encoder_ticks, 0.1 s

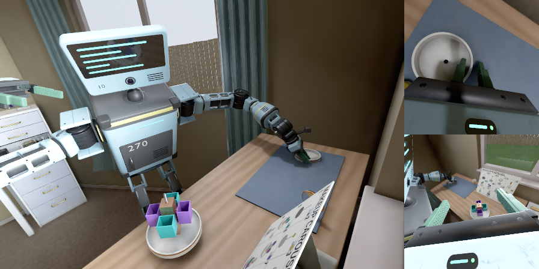R joints 102 64 0 121 -59 85 8, 342 -266 547, 48 81 -34, 87 -49 6, 110. L joints 91 82 -83 84 -121 42 52, 531 657 31, 50 30 -81, 52 -85 0, 27. Torso joints 376. Base. Camera 965 -141 589, -81 42 -40, 51 85 -14
3213,2776,2052,3422,1377,3019,2140,110,3086,2976,1101,3004,668,2523,2636,27,376,0,0,2048

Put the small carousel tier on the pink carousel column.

3213,2776,2052,3422,1377,3019,2140,110,3086,2976,1101,3004,669,2523,2636,21,376,0,0,2048
